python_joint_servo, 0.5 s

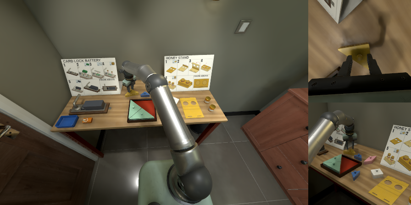R joints -17 59 18 51 -14 67 -25, 685 307 58, 5 8 -100, 82 -57 0, 36. Torso joints 443. Camera 10 145 651, 66 -4 -75, -6 -100 0
arm.servo_j([-0.299, 1.034, 0.316, 0.884, -0.244, 1.172, -0.429])
arm.gripper.move(0.036)
torso.move(0.443)

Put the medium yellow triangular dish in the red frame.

arm.servo_j([-0.299, 1.046, 0.313, 0.898, -0.246, 1.144, -0.428])
